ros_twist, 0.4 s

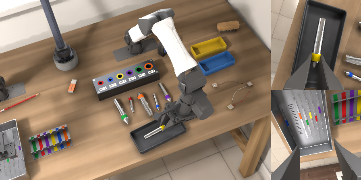R 396 -296 122, 3 2 -100, 2 100 2, 75. L 492 246 38, -1 -39 -92, -99 -13 6, 17. Camera 1104 14 1154, -58 14 -80, 35 93 -9

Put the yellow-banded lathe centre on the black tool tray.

right_twist: {linear: {x: 0.000, y: 0.000, z: 0.000}, angular: {x: 0.00, y: 0.00, z: 0.00}}
right_gripper: {position: 0.075}
left_twist: {linear: {x: -0.003, y: 0.002, z: -0.048}, angular: {x: -0.02, y: 0.02, z: 0.00}}
left_gripper: {position: 0.007}
